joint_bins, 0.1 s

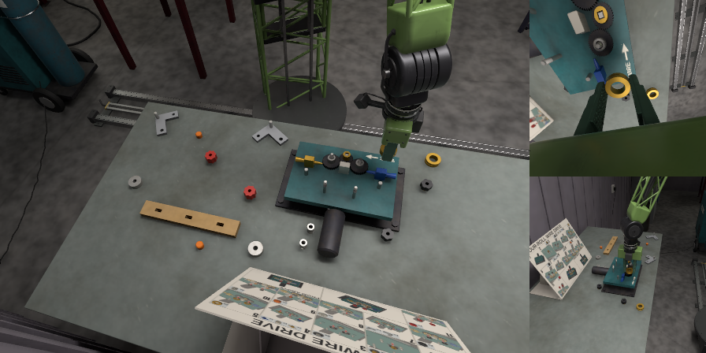R joints 0 49 108 0 23 118, 833 5 968, 0 0 -100, -88 47 0, 36. Torso joints 816. Base. Camera 1264 -305 1648, -54 3 -84, 20 97 -10

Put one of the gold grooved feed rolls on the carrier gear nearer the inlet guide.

132 129 129 128 125 124 58 128 128 128 128
